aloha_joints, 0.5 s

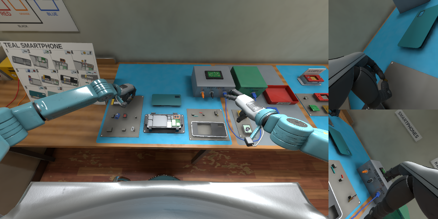R joints 7 77 -37 133 -10 -40 67, 434 -294 127, 43 -6 -90, 85 36 39, 96, tips 15 -12 123, 21 106 124, 4 106 125. L joints 58 41 -77 88 38 -40 37, 556 180 21, 5 -2 -100, -91 41 -5, 1, tips 17 -35 106, 18 -57 108, 6 -44 65. Torso joints 306. Base. Head 0 58. Camera 138 0 587, 53 0 -85, 0 -100 0
[1.013, 0.719, -1.349, 1.539, 0.655, -0.707, 0.639, 0.01, 0.017, -0.035, 0.106, 0.018, -0.057, 0.108, 0.006, -0.044, 0.065, 0.115, 1.336, -0.640, 2.321, -0.180, -0.705, 1.166, 1.00, 0.015, -0.012, 0.123, 0.021, 0.106, 0.124, 0.004, 0.106, 0.125, 0.306, 0.000, 0.000, 0.000, 0.001, 1.013]

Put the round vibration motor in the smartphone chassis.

[0.990, 0.616, -1.347, 1.783, 0.485, -0.965, 0.815, 0.00, 0.018, -0.037, 0.105, 0.019, -0.055, 0.106, 0.006, -0.044, 0.067, 0.114, 1.335, -0.641, 2.320, -0.181, -0.704, 1.165, 1.00, 0.015, -0.012, 0.123, 0.021, 0.106, 0.124, 0.004, 0.106, 0.125, 0.306, 0.000, 0.000, 0.000, 0.002, 1.010]
